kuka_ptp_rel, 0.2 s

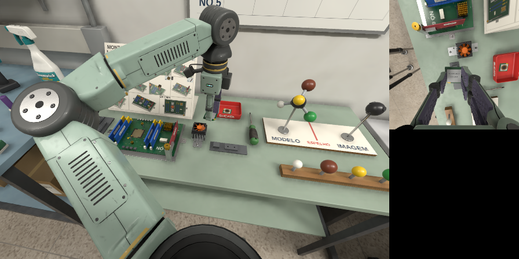R joints -60 107 70 108 68 102 -132, 662 24 177, 0 0 -100, 98 -18 0, 30. Torso joints 598. Base. Head 9 46. Camera 236 12 529, 69 11 -72, 15 -99 0

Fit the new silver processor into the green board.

PTP_REL {A1 -4.56, A2 -0.51, A3 0.75, A4 -1.22, A5 0.74, A6 0.26, A7 17.77}
GRIP(26.8)
